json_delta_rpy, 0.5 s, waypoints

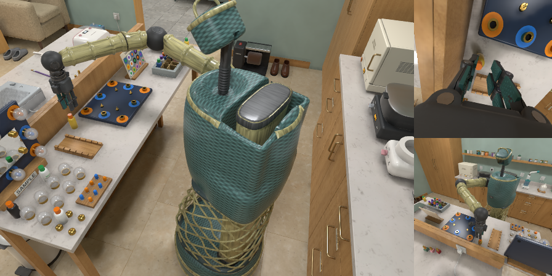R 740 294 139, 0 0 -100, -93 -38 0, 30. Base. Camera -458 755 1015, 43 -57 -70, -78 -63 2

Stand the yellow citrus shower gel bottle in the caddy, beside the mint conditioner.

{"arm": {"position": {"x": -0.3, "y": 14.9, "z": -12.0}, "rotation": {"roll": 0.3, "pitch": -0.3, "yaw": 0.0}}}
